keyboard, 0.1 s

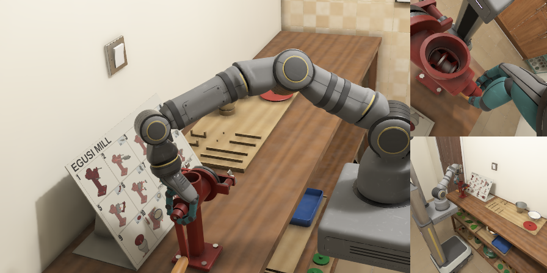R -118 730 1012, -35 93 15, 83 38 -41, 17, tips 10 25 104, 17 57 105, 3 54 104. Base. Camera 909, -4 47 88, 100 8 0

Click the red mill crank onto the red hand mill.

> k1 e1 j1 x15
